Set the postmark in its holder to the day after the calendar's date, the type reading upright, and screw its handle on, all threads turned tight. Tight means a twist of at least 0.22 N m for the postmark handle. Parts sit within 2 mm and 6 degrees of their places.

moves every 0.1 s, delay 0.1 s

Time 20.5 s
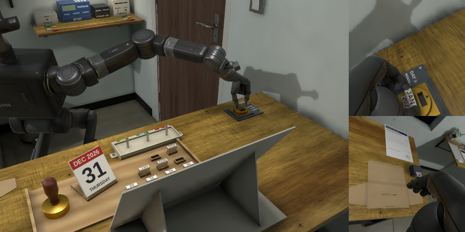C532 R347583436500600500498500400096t515488623i521606624m504606625r487607622l472604602e274564473 L567652522512597478413499450016t516476624i516435626m507455563r490457556l478458551e469603558

L499503501
L499504500
L499505500
L499504500
L499503500
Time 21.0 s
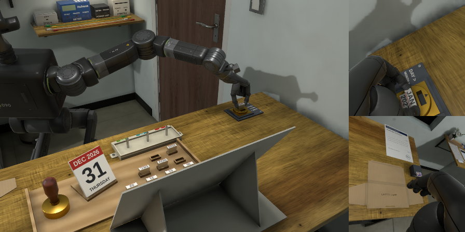C532 R347583436500600500498500400096t515488623i521606624m504606625r487607622l472604602e274564473 L567654522512597478413499450016t516476624i516435626m507455563r490457556l478458551e469604558

hold
hold
hold
Lt501489497i501510497
L499496500t500499500i500501500
L499494500t500501500i500499500
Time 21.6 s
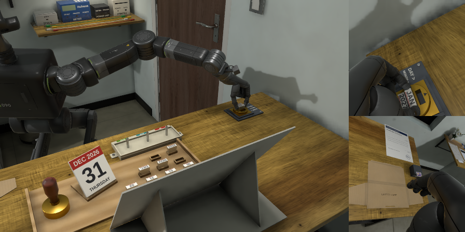C532 R347583436500600500498500400096t515488623i521606624m504606625r487607622l472604602e274564473 L567655522512597478413499450017t515477624i515434626m507455563r490457556l478458551e469604558

L498490500t500501500i500499500
L494483495t500502500i500498500
L489475486t500502500i500498500
L479474473t500507500i500491500m500501504r500501502l500501501
L471477462t500507500i500489500m500501506r500502506l501502505
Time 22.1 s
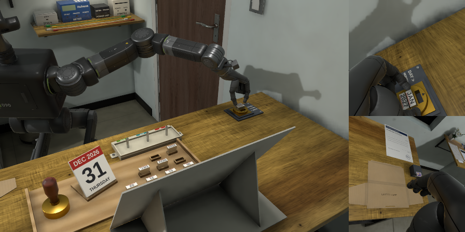C532 R347583436500600500498500400096t515488623i521606624m504606625r487607622l472604602e274564473 L563646517512597478413500450023t515481625i515430626m507456564r490457556l478458551e468600558

L466483455t500504500m500500506r500501504l500501504
L465488452m500500506r500503504l501502504
L465492452m500500505r500502504l501502503
L464494451m500500504l501501503
L464496452e504492481
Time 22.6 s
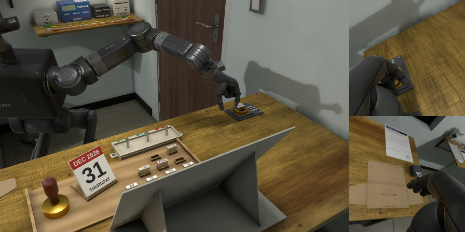C532 R347583436500600500498500400096t515488623i521606624m504606625r487607622l472604602e274564473 L546641493512597479413500450031t515485625i515421626m507456573r490461564l479462557e468594553

L465497452r500500502l500500501
L465497453499500500500r500499502l500500501
L464498452
L464499452l500499501
L464500451
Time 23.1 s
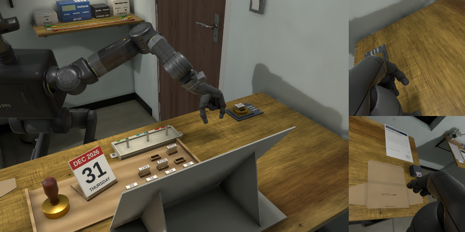C532 R347583436500600500498500400096t515488623i521606624m504606625r487607622l472604602e274564473 L529640469513597478414500450031t515485625i515421626m507456574r490460566l479461559e471593541

L465500452
L465500453
L464501452e508511459
L465503453499501499500e504505457
L465504454e498497456
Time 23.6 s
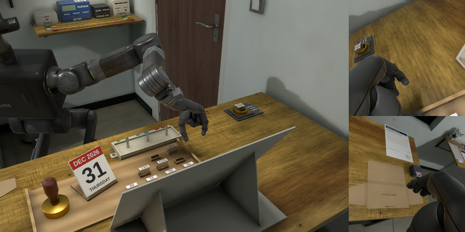C532 R347584436500600500498500400096t515488623i521606624m504606625r487607622l472604602e274564473 L512641445513597478413501450031t515485625i515421626m507456574r490460566l478461560e476597521

L466505456e492488456
L468509458
L471512461
L479513473
L488511485
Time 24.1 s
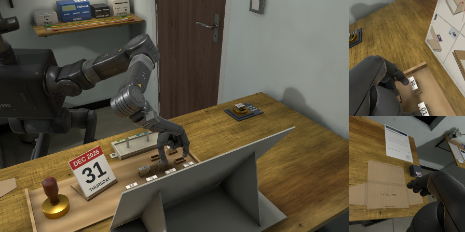C532 R347584436500600500498500400096t515488623i521606624m504606625r487607622l472604602e274564473 L498647425514597478413501450031t515485625i515421626m507456574r490460566l478461560e470591502

L495506496
hold
hold
hold
hold
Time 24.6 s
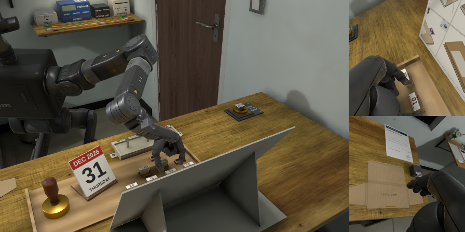C532 R347583436500600500498500400096t515488623i521606624m504606625r487607622l472604602e274564473 L497649424513596477413500450031t515485625i515421626m507456574r490460566l478461560e470591500

L499506500t500495500i500505500
L500512501500499501500
L500513501t500495500i500506500
L499508501500500500500t500495500i500507500
L498503501i500506500
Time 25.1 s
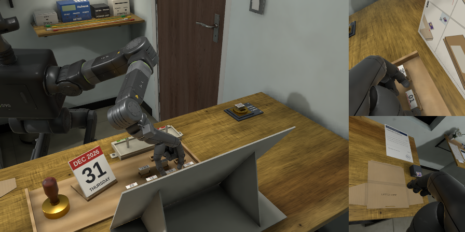C532 R347584436500600500498500400096t515488623i521606624m504606625r487607622l472604602e274564473 L497654424513597478414500450022t515479625i515428626m507456574r490460566l478461560e471593499

L499500501t500496500i500507500
Lt500495500i500507500
Lt499500500i500507500
Lt500496499i500505498
Lt500490498i501509497m500500498r500500498l501500498
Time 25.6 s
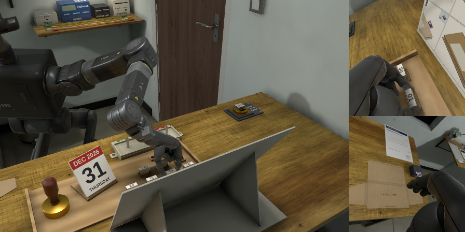C532 R347583436500600500498500400096t515488623i521606624m504606625r487607622l472604602e274564473 L497654424513597478413500450018t515478625i515435626m507456574r490460566l478461560e471593499

Lt501485497i502511496m500500497r500500497
L499497501t502481495i503516495m500500497r500500497l501500497
L499494501t502480494i503518494m500500497r500500497
L499489501t502480495i503519494m500500497r500500497l501500498
L499484501m500500497r500500497l500500498
